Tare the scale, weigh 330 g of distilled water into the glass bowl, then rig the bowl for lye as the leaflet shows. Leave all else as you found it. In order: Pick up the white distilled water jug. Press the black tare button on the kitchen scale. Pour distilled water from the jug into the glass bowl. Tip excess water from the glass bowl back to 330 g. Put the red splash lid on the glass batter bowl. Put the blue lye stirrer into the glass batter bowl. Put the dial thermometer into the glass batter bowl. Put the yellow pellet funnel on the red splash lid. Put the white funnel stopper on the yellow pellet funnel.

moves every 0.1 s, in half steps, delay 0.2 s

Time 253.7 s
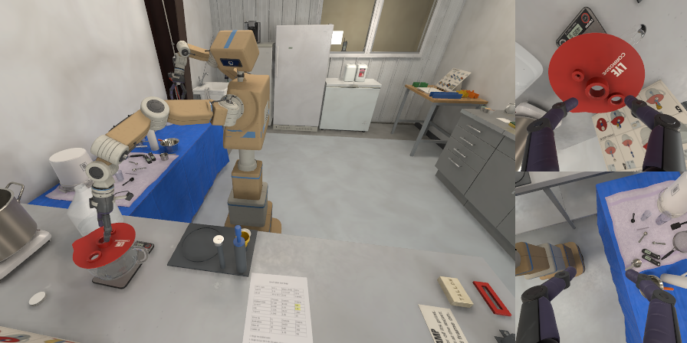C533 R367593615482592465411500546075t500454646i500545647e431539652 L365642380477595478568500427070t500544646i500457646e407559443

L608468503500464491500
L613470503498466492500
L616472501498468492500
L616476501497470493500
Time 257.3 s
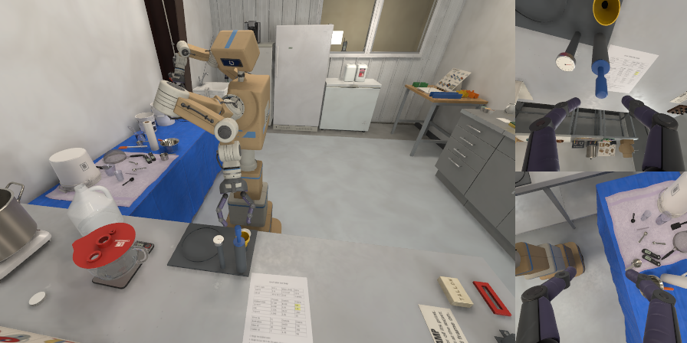C533 R367593615482592465411500546075t500454646i500545647e431539652 L480634379508586450599500515061t500539646i500461646e432545426

L502524499t500495500i500505500
L503514501t500495500i500505500
Lt500496500i500505500
Lt500496500i500505500
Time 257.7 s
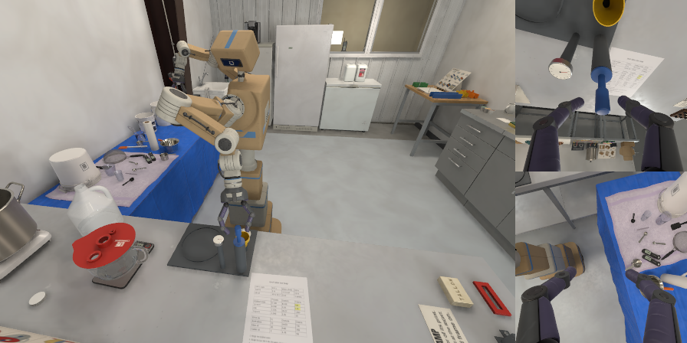C533 R367593615482592465411500546075t500454646i500545647e431539652 L480642378507586450599500515049t500533646i500467646e433548423

Lt500496500i500505500
Lt500496500i500505500
L503498501t500496500i500505500
Lt500496500i500505500
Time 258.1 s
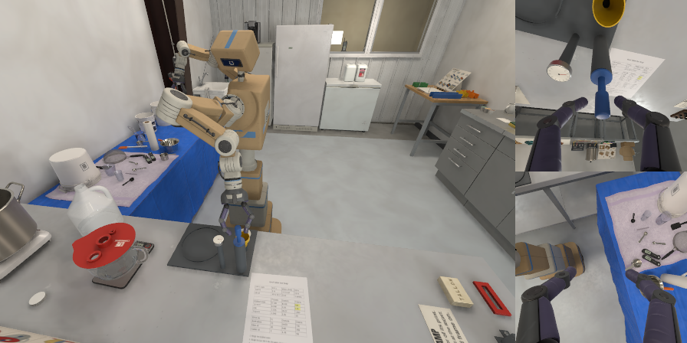C533 R367593615482592465411500546075t500454646i500545647e431539652 L480643378507586450599500515038t500527646i500473646e433549423

Lt500496500i500504500
L504496503t500496500i500504500
Lt500496500i500504500
Lt500496500i500504500
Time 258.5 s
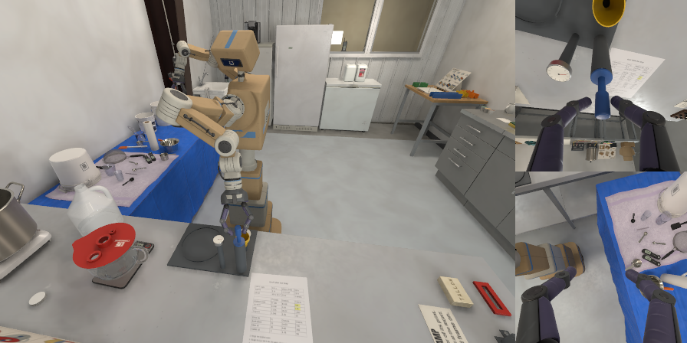C533 R367593615482592465411500546075t500454646i500545647e431539652 L480643378507586450599500515027t500522646i500478646e434549423

Lt500496500i500504500
Lt500501500i500505500
Lt500494498i500510497
Lt500487494i500519491
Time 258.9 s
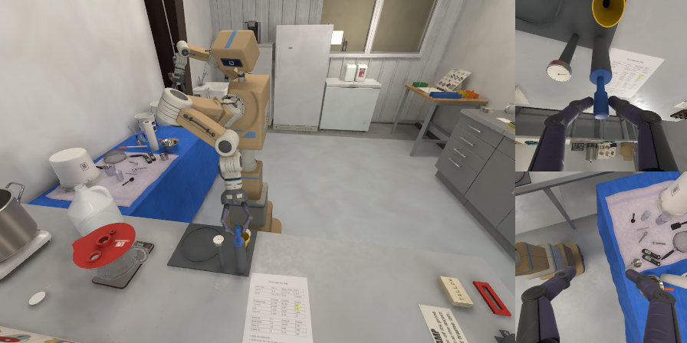C533 R367593615482592465411500546075t500454646i500545647e431539652 L480643378507586450599500515020t500518646i500482647e434549423

Lt500480491i500526487
Li500525487
Lt500480492i500527487
L504490503t500480491i500527486
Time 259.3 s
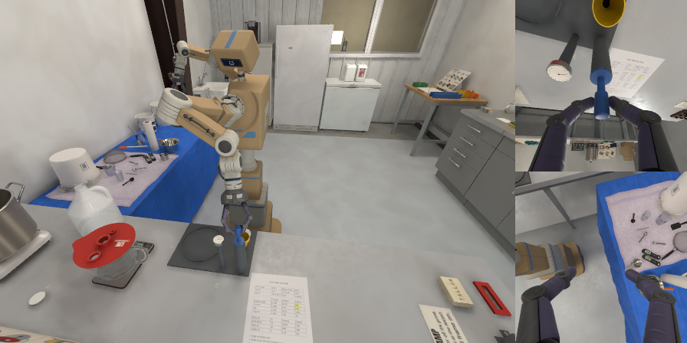C533 R367593615482592465411500546075t500454646i500545647e431539652 L480643378507586450599500515016t500517645i500485646e434549423

L504478503t500480491i500528486
L503454501i500529485
L501432502
L502414504
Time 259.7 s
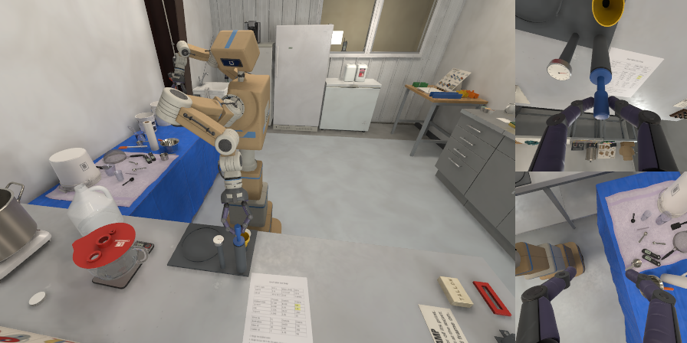C533 R367593615482592465411500546075t500454646i500545647e431539652 L480641378507586450599500515015t500516645i500485646e433548423

L504406503
L504402503
L503404501
L503404501
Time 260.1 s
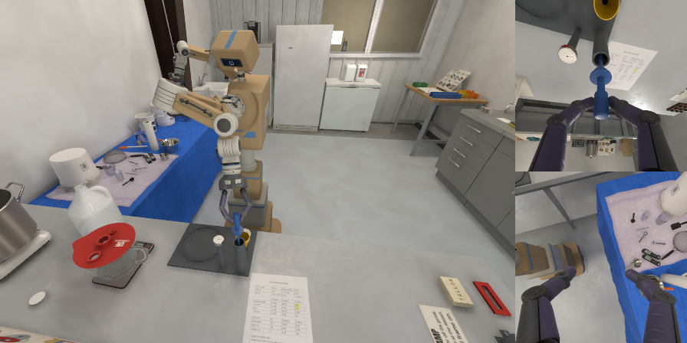C533 R367593615482592465411500546075t500454646i500545647e431539652 L480626378508586450599500515015t500516645i500485646e430541429

L503408501
L500420500498502501500
L488434499498504501500
L454456493500510500500
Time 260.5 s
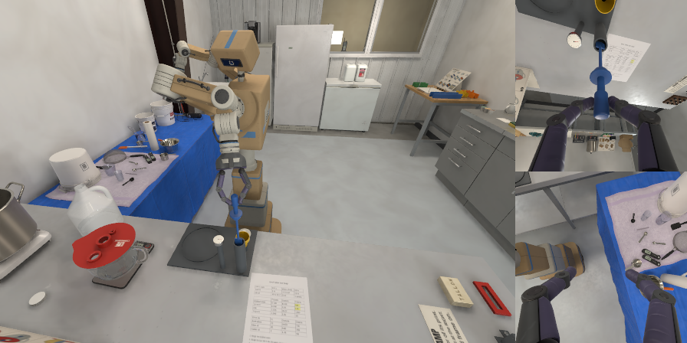C533 R367593615482592465411500546075t500454646i500545647e431539652 L480607378507586450599500515015t500516645i500485646e429533436

L416474487500516500500
L394484487500520500500e452498552
L388484490500520500500e456496557
L388482494498518501500e457500554
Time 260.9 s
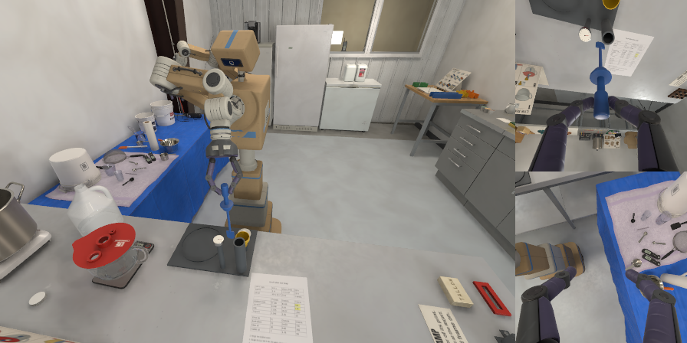C533 R367593615482592465411500546075t500454646i500545647e431539652 L471597376504586449600500509015t500516645i500485646e425530442

L394484496498516501500
L390484498500516500500
L391486500501516502500
L392488501499516503500
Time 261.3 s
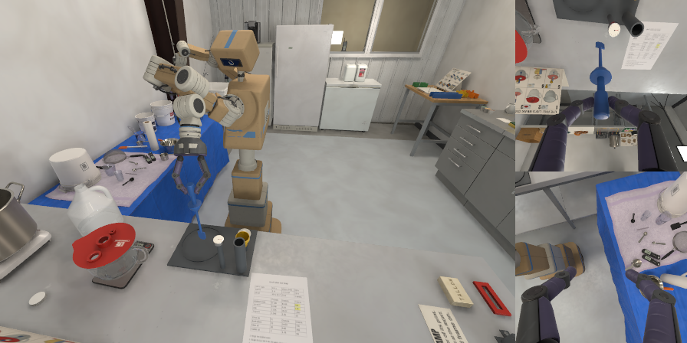C533 R367593615482592465411500546075t500454646i500545647e431539652 L447594375498586449600500496015t500516645i500485646e417530453

L391488504499516503500
L391490504500516500500
L392490506500516500500
L390492507499516503500
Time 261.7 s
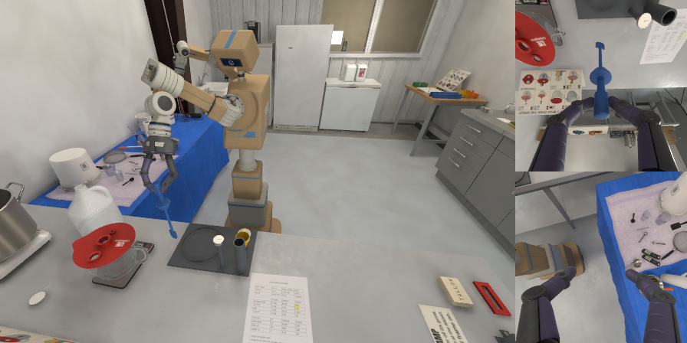C533 R367593615482592465411500546075t500454646i500545647e431539652 L423593375493586450599500485015t500516645i500485646e411532460

L390494507499516503500
L388496508499516503500
L391498509498516501500
L394502511499518503500
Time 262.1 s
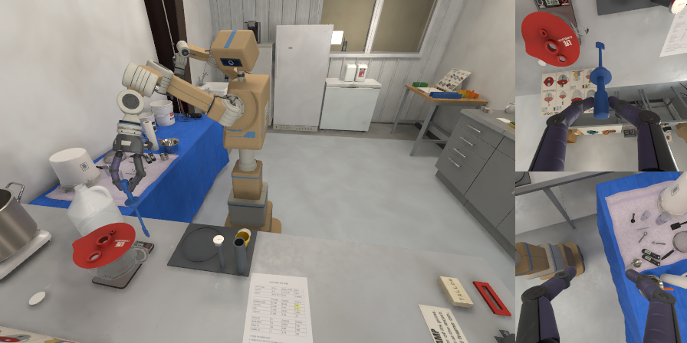C533 R367593615482592465411500546075t500454646i500545647e431539652 L400592376487586451597500475015t500516645i500485646e409534464

L397506512501518502500
L410510512501518502500
L423514511499518503500
L441514511499516503500
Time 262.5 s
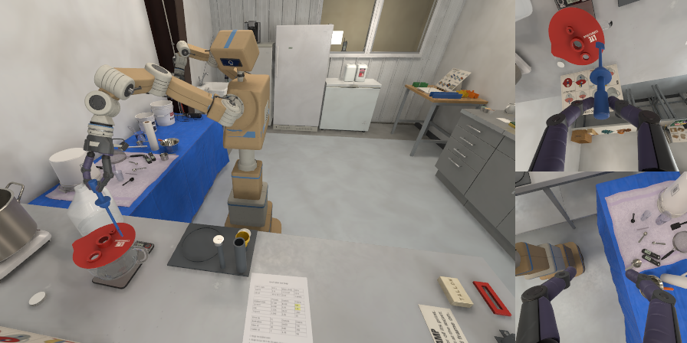C533 R367593615482592465411500546075t500454646i500545647e431539652 L377593378482586453593499463015t500516645i500485646e408536462

L456514510499512503500
L470512508498510501500
L483506506
L494500505501504502500
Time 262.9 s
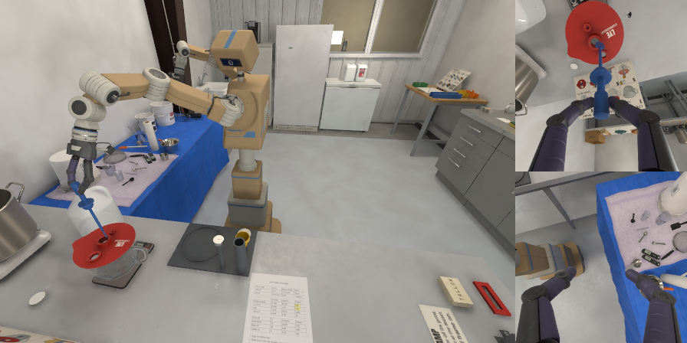C533 R367593615482592465411500546075t500454646i500545647e431539652 L362597380477586455589500454015t500516645i500485646e407540459

L502498504501502502500
hold
hold
hold
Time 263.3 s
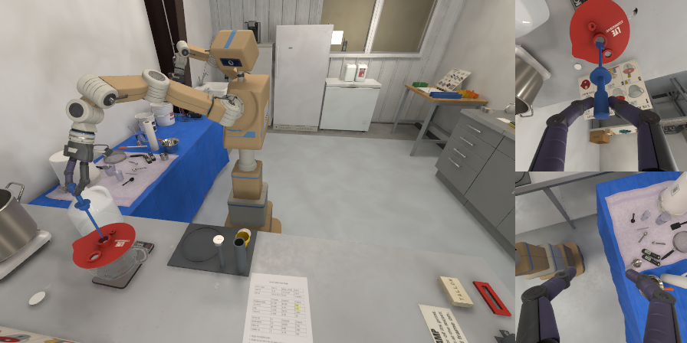C533 R367593615482592465411500546075t500454646i500545647e431539652 L359598380475586456587500451015t500516645i500485646e406541458

hold
hold
hold
hold
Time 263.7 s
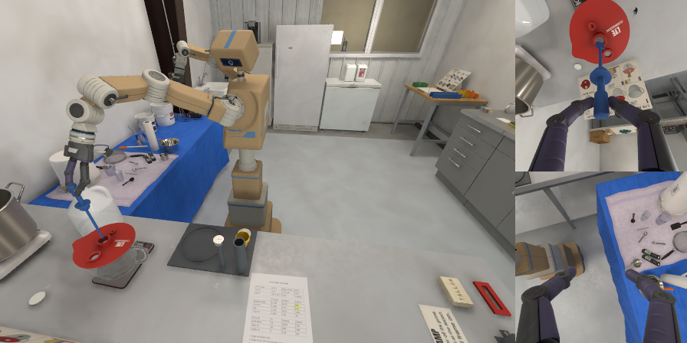C533 R367593615482592465411500546075t500454646i500545647e431539652 L359598380475586456587500451015t500516645i500485646e406541459

L506498504
L504502505
L504504505
L504506503
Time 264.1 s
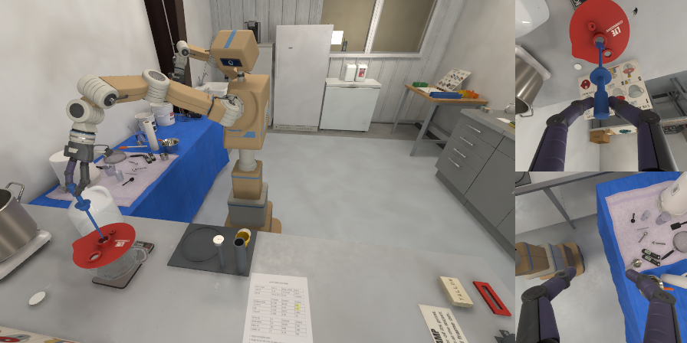C533 R367593615482592465411500546075t500454646i500545647e431539652 L360598380475586456587500451015t500516645i500485646e406541459

L504508503
L504508503
L504508503
L504508503
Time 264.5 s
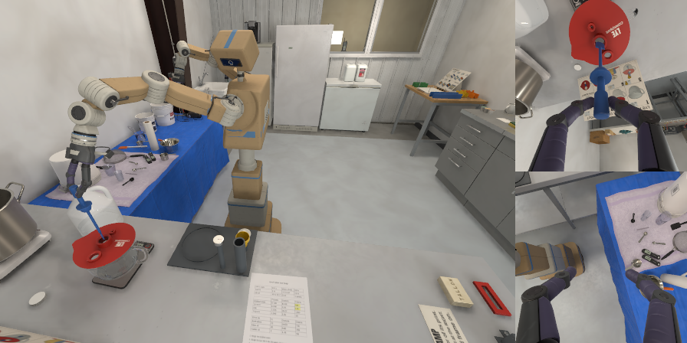C533 R367593615482592465411500546075t500454646i500545647e431539652 L360600380475586456587500451015t500516645i500485646e406542459

L504506505
hold
hold
hold
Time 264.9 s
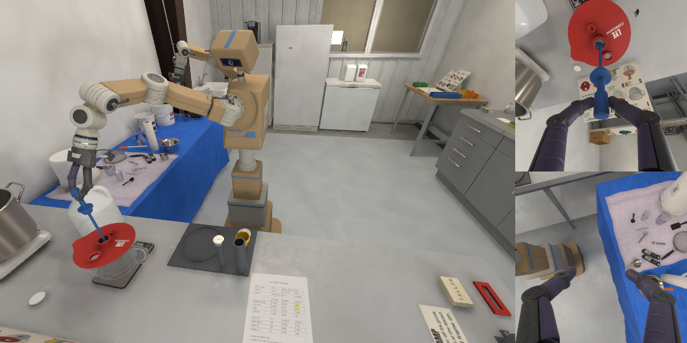C533 R367593615482592465411500546075t500454646i500545647e431539652 L360603380475586456587500451015t500516645i500485646e405543460

L504506503
L504522503
L503542501
L503556501
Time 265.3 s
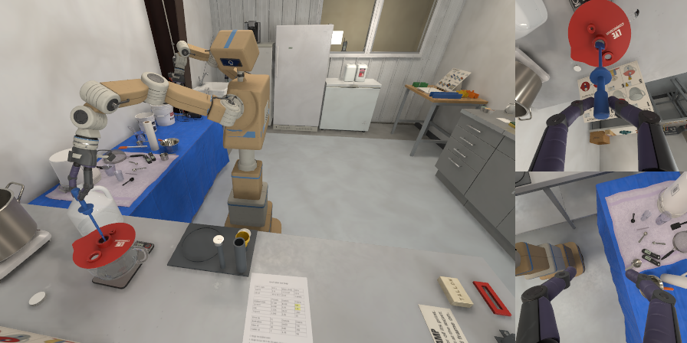C533 R367593615482592465411500546075t500454646i500545647e431539652 L360603381475586456587500451015t500516645i500485646e404543460

L503566501
L504570503
L504570503
L504566503
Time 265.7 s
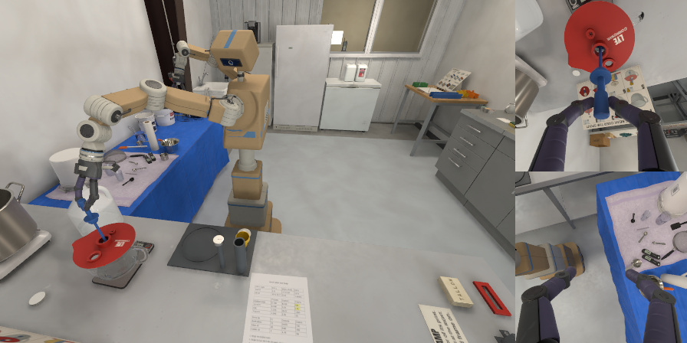C533 R367593615482592465411500546075t500454646i500545647e431539652 L359615380475586456587500451015t500516645i500485646e401550461

L504560503e488548499
L503548501
L504536503
L504524503
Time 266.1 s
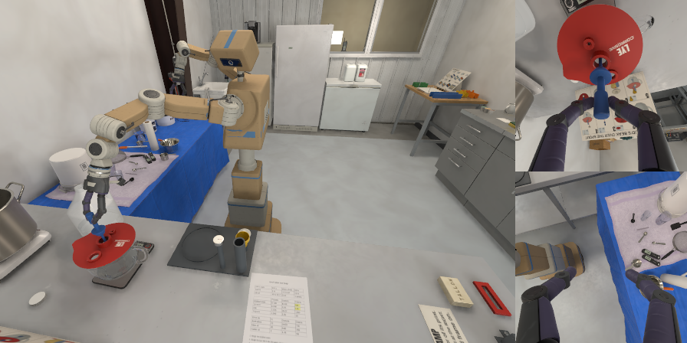C533 R367593615482592465411500546075t500454646i500545647e431539652 L359630380475586456587500451015t500516645i500485646e399559461

L504518503
L504516503
L504514503
L504508503
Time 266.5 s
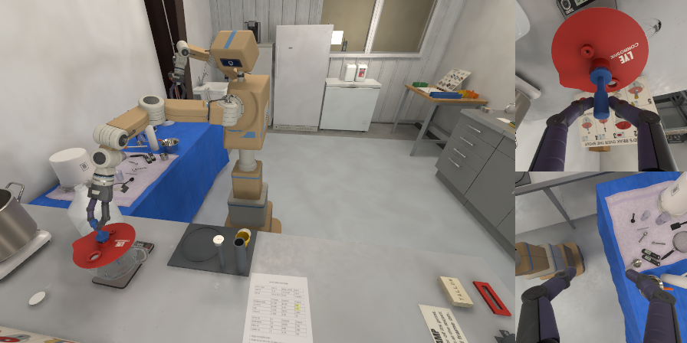C533 R367593615482592465411500546075t500454646i500545647e431539652 L359637380475586456587500451015t500516645i500485646e398563461

hold
L504496503
hold
hold
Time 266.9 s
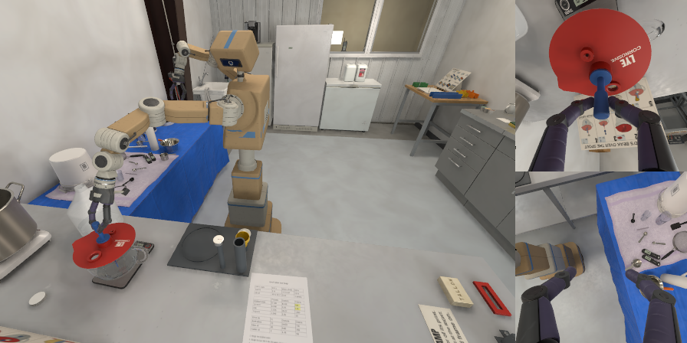C533 R367593615482592465411500546075t500454646i500545647e431539652 L359639380475586456587500451015t500516645i500485646e398565461

hold
hold
Lt500489496i500515494
Lt500501500i500501500
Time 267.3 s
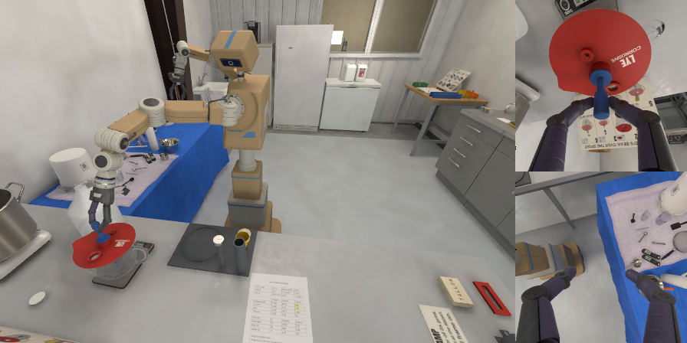C533 R367593615482592465411500546075t500454646i500545647e431539652 L359639380475586456587500451015t500516645i500485646e398565461

Lt500502500i500498500
Lt500504500i500496500
Lt500509500i500490500
Lt500510500i500489500
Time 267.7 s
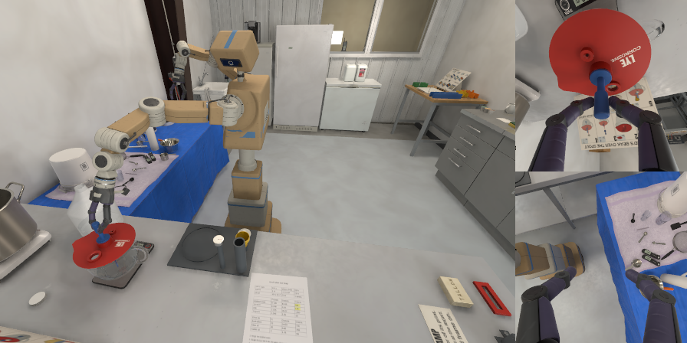C533 R367593615482592465411500546075t500454646i500545647e431539652 L359639380475586456587500451019t500519646i500483646e398565461

Lt500506500i500493500
hold
hold
hold
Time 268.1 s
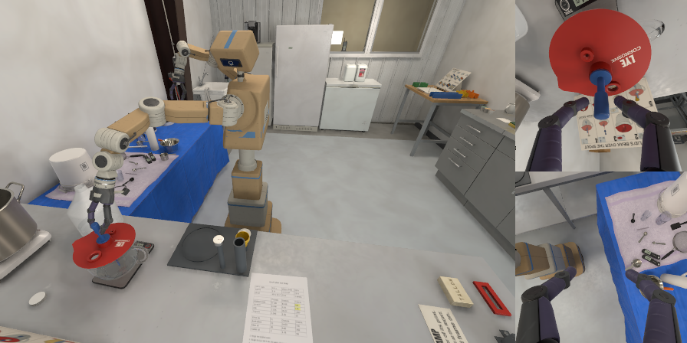C533 R367593615482592465411500546075t500454646i500545647e431539652 L359639380475586456587500451039t500528646i500473646e398565461

L504490503t500512500i500487500
L504484505t500514500i500485500
L505474506
L506464508t500505500
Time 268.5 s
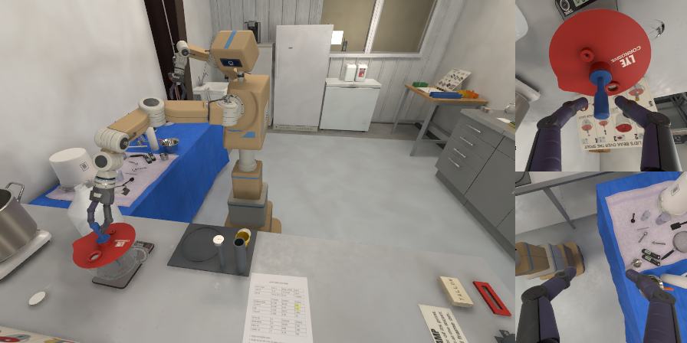C533 R367593615482592465411500546075t500454646i500545647e431539652 L359639380475586456587500451045t500531646i500470646e398565461

L512450510500498500500
L525442510500494500500
L561454506503482501500
L595476503505472502500
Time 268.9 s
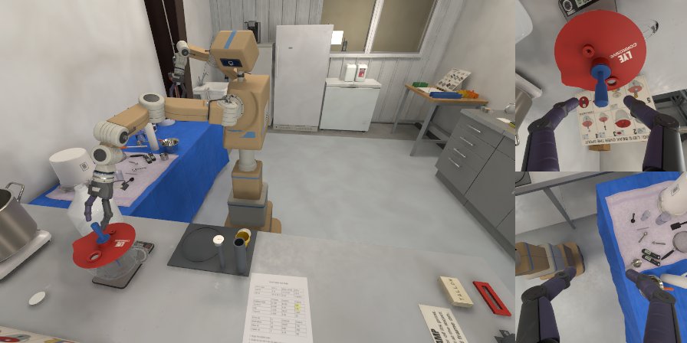C533 R367593615482592465411500546075t500454646i500545647e431539652 L360632381475586455587500451068t500542646i500458646e398560463

L615494500505468502500
L617504499504468500500
L617508499504470500500
L619512502504470498500
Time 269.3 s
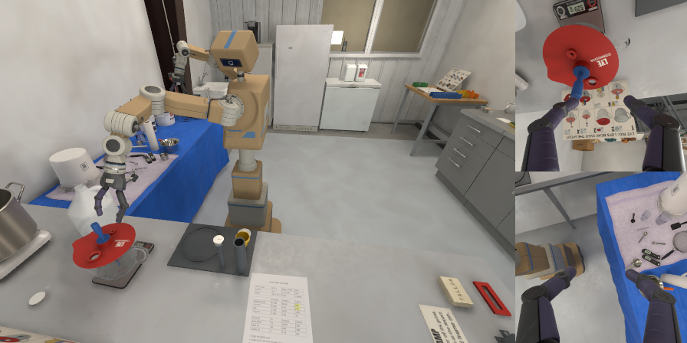C533 R367593615482592465411500546075t500454646i500545647e431539652 L377627382481587454594503466068t500543646i500458646e398555466

L616512501502472499500
L616514501502472499500e501510484
L617516503504472498500e502514477
L616518506504474498500
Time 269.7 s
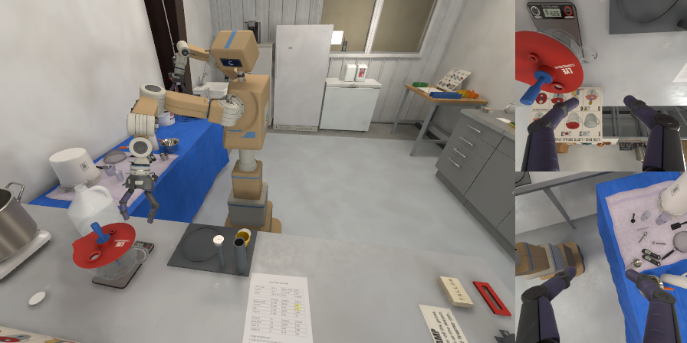C533 R367593615482592465411500546075t500454646i500545647e431539652 L400629381490588453599504486068t500543646i500458646e399554465

L616522506504472498500
L614522507503472496500
L615524509503472496500
L613526509501470497500
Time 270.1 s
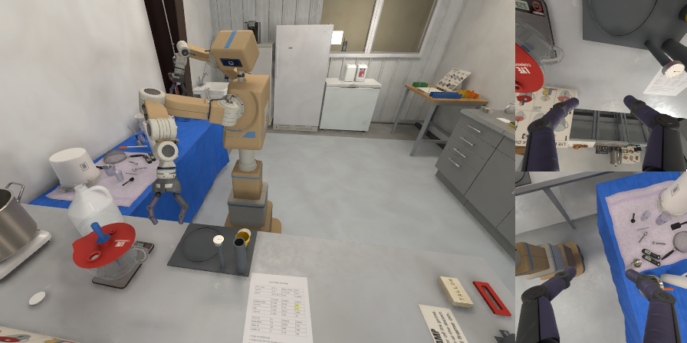C533 R367593615482592465411500546075t500454646i500545647e431539652 L424634381499589454600503505068t500543646i500458646e400556459

L610530511501468497500
L602530513501468497500
L582526513501474497500
L555516509501482497500
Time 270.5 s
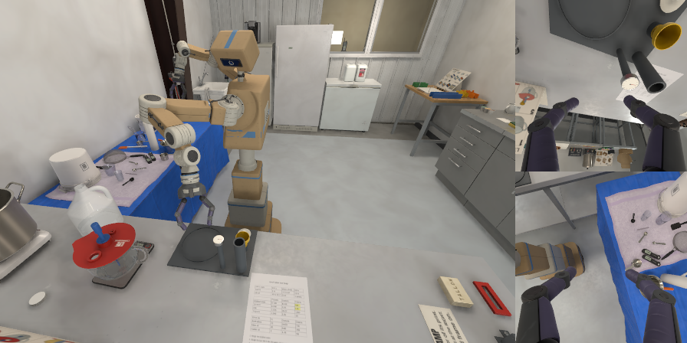C533 R367593615482592465411500546075t500454646i500545647e431539652 L447640383511589456597502526068t500543646i500458646e404559449

L528508507502490499500
L511500504
hold
hold
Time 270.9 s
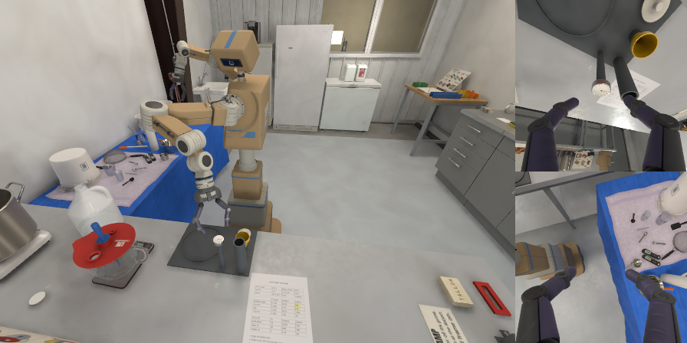C533 R367593615482592465411500546075t500454646i500545647e431539652 L460645384518589459592500540068t500543646i500458646e407563442

hold
hold
hold
L500496500
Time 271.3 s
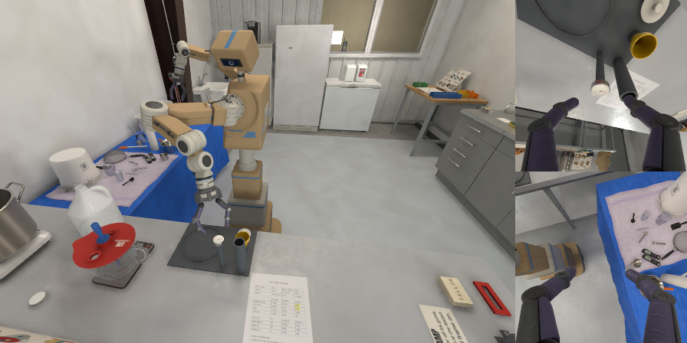C533 R367593615482592465411500546075t500454646i500545647e431539652 L460645384518589459592500540068t500543646i500458646e407563442

hold
L503498501
hold
Lt500495500i500505500
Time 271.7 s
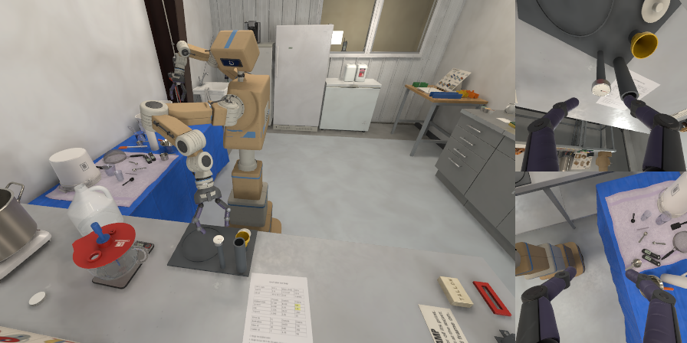C533 R367593615482592465411500546075t500454646i500545647e431539652 L459645384518589459592500540068t500543646i500458646e407563443

L504504498
L505514496t500495500i500505500
L506528490t500495500i500505500
L509538487t500495500i500505500
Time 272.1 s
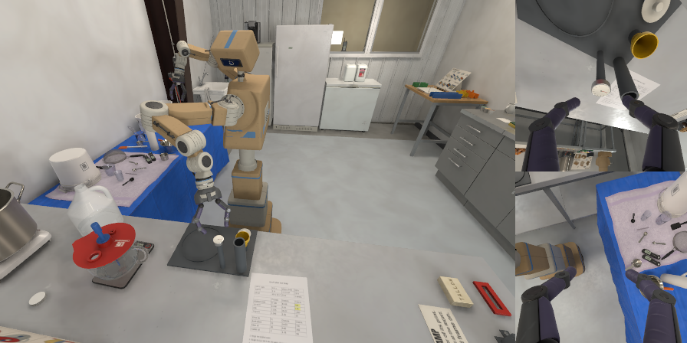C533 R367593615482592465411500546075t500454646i500545647e431539652 L460645384518589459592500540061t500539646i500461646e407563442

L509540487t500495500i500505500
L506532490t500495500i500505500
L506522495t500495500i500505500
L505512497t500495500i500505500
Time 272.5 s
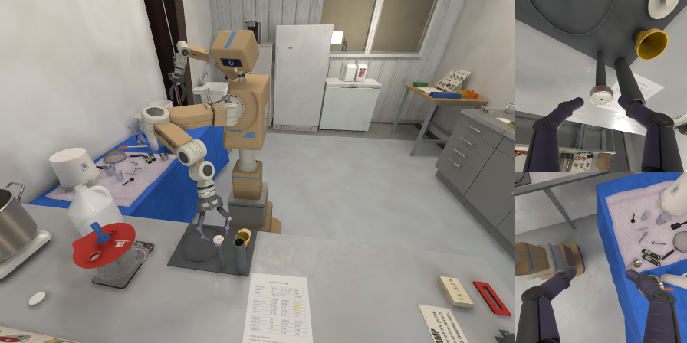C533 R367593615482592465411500546075t500454646i500545647e431539652 L461653381518590459592500540050t500533646i500467646e408568439

Lt500495500i500505500
L503498501t500495500i500505500
Lt500500501i500505500
Lt500497499i500505499
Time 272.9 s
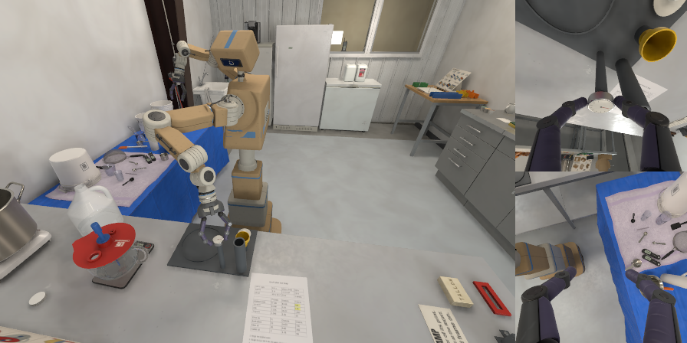C533 R367593615482592465411500546075t500454646i500545647e431539652 L461657380518589459592500540038t500527646i500472646e409570437

Lt500490497i500514496
Lt500483494i500522492
Lt500483494i500523492
Lt500483494i500524491
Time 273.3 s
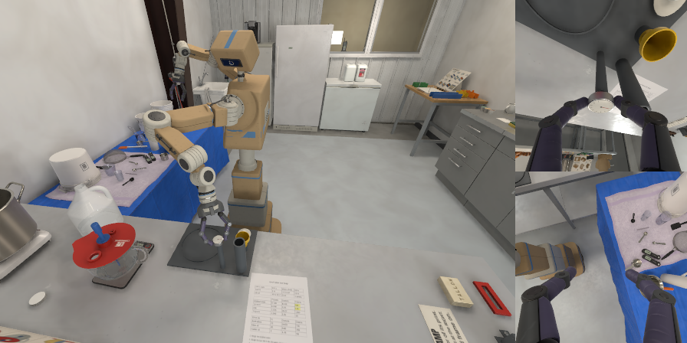C533 R367593615482592465411500546075t500454646i500545647e431539652 L461657380518589459592500540035t500526646i500474646e409570438

hold
hold
L504490503
L504478503
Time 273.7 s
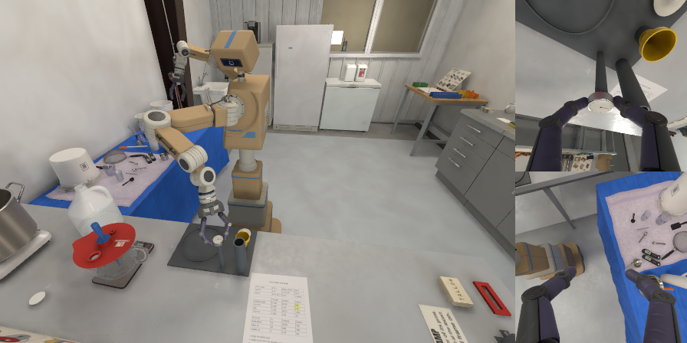C533 R367593615482592465411500546075t500454646i500545647e431539652 L461657380518589459592500540034t500525645i500475646e409570438

L503454501
L503432501
L504414503
L504406503
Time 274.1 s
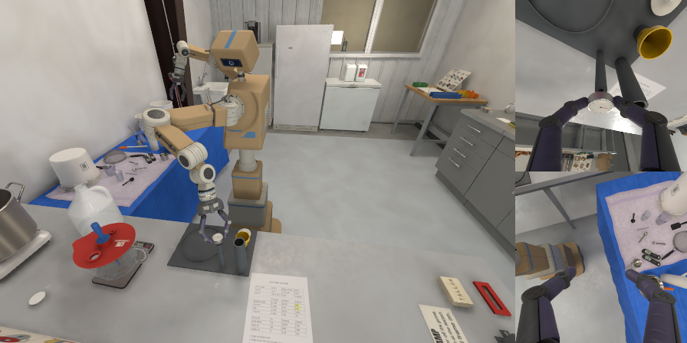C533 R367593615482592465411500546075t500454646i500545647e431539652 L461652380518589459592500540034t500525645i500475646e409568438

L504406503
L503404501
L503408501
L501416502
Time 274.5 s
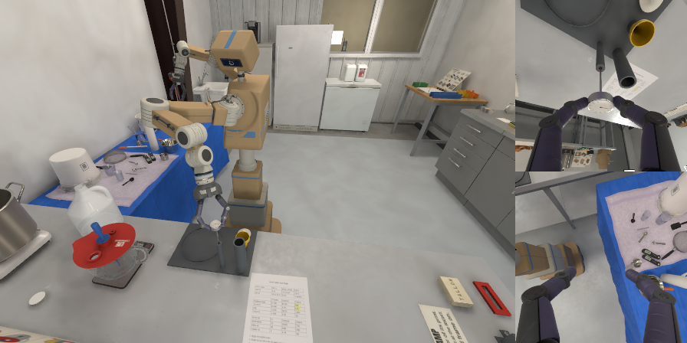C533 R367593615482592465411500546075t500454646i500545647e431539652 L461635380518589459592500540034t500525645i500475646e409558441

L484432503500506500500
L461452506500514500500
L428474508500524500500
L405488511498532501500
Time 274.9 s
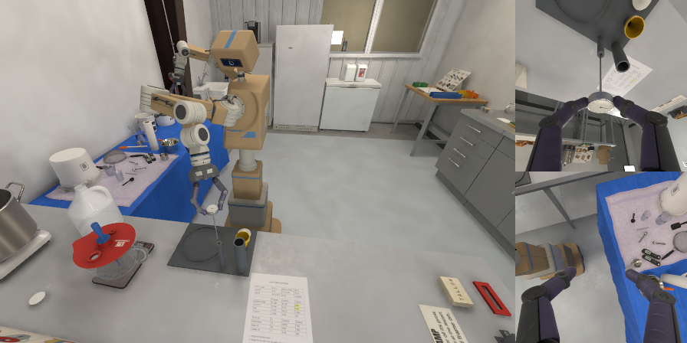C533 R367593615482592465411500546075t500454646i500545647e431539652 L460618380517589459592500538034t500525645i500475646e410549445

L393494512500534500500
L390492511500532500500
L393488512501530502500
L393488512499530503500
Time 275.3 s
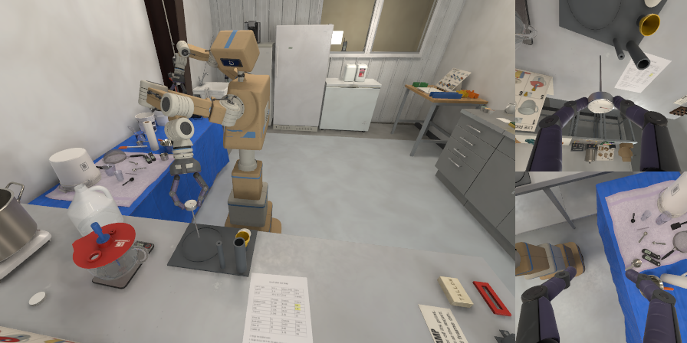C533 R367593615482592465411500546075t500454646i500545647e431539652 L441615382509589456598500519034t500525645i500475646e404548455

L393486512499530503500
L393486512500528500500
L393488512500528500500
L391490513500528500500
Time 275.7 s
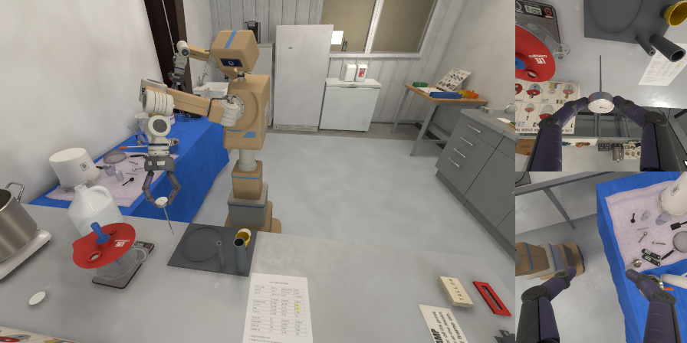C533 R367593615482592465411500546075t500454646i500545647e431539652 L418613384499589455600500498034t500525645i500475646e401548465

L393490512499526503500e501488520
L393490512499526503500e503486512
L393492514499528503500
L398498514499528503500
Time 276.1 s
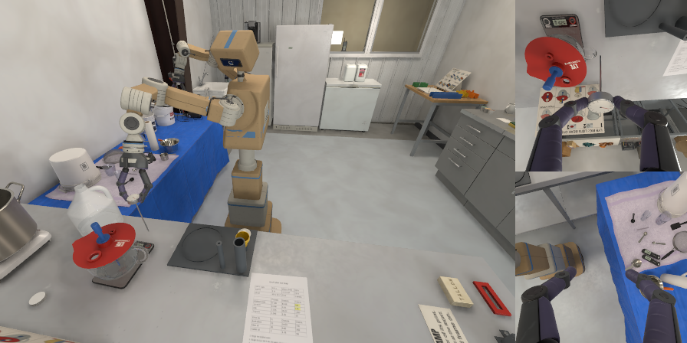C533 R367593615482592465411500546075t500454646i500545647e431539652 L394612386491589456598499479034t500525645i500475646e400547470

L406502512501526502500
L417506512501524502500
L438506510499520503500
L452508510499518503500
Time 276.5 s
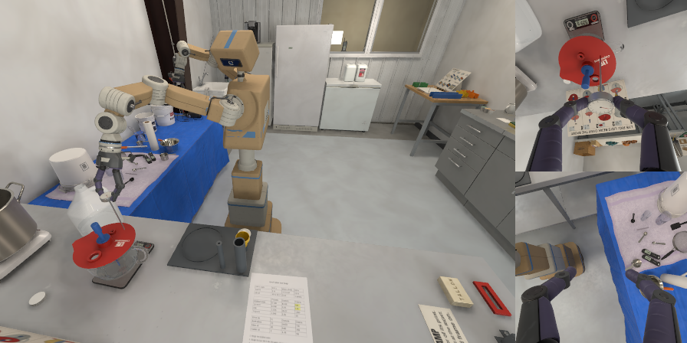C533 R367593615482592465411500546075t500454646i500545647e431539652 L372612389483589459592499461034t500525645i500475646e400547470

L470504508499512503500
L482502504498508501500
L493498503
L499498503500502500500
